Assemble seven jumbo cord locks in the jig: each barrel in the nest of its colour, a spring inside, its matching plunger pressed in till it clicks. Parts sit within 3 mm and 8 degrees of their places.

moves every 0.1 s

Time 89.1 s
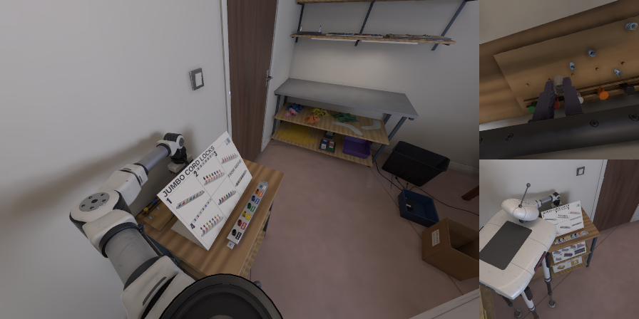C541 R432652389501600500450500413015e420582300

R500449504
R501447506500499499500
R501446508500496500500
R500446510499492500500
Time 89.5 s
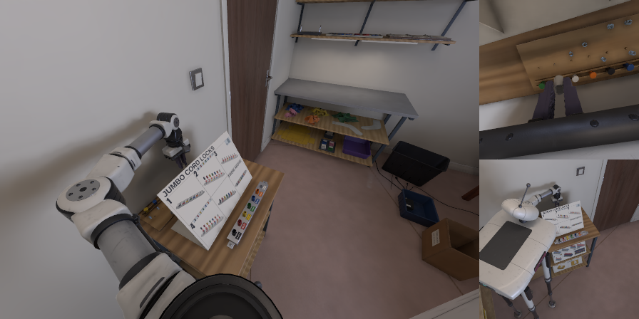C541 R432630391501600500452501412015e421571302

R501447512499488500500
R502447513500484500500
R505448513500482500500
R510449511500482500500
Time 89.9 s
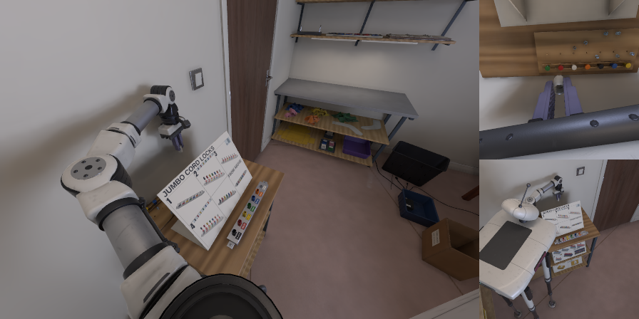C541 R432607396501600500472500404015e428560307

R521454507500482500500
R533461502500482500500
R543472496500483500500
R549482492499482500500
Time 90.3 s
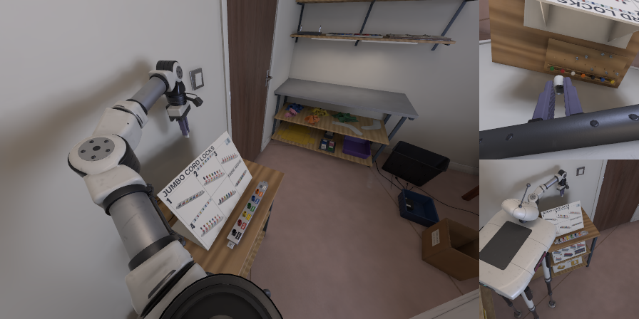C541 R445591397501600500498500400015e434551310

R552492489499482500500
R553498488500482500500
R553505487500482500500
R552511488500482500500
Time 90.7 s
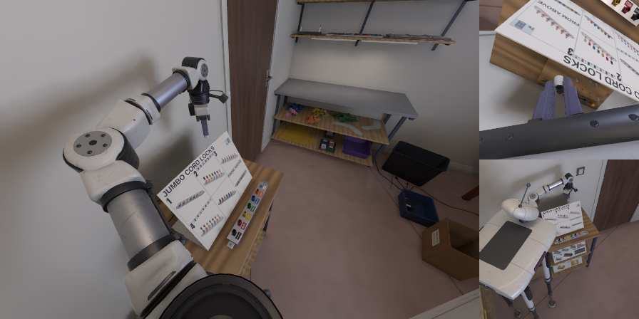C541 R467589392501600500524500403015e435548310

R551518489499482499500
R549523491499482499500
R546529492500482500500e508510511
R543534493500482500500
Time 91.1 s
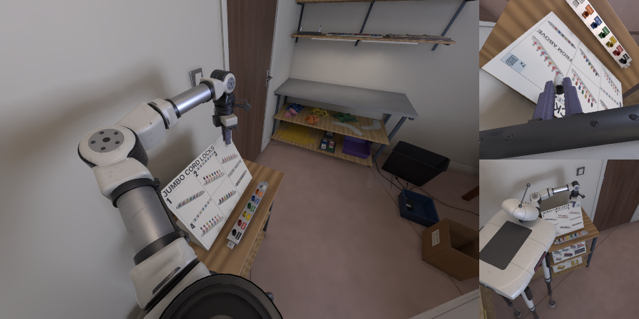C541 R488599388501600499549499413015e439549314

R539539495500482500500
R537540497500482500500
R535543497500482500500
R533544498500482500500
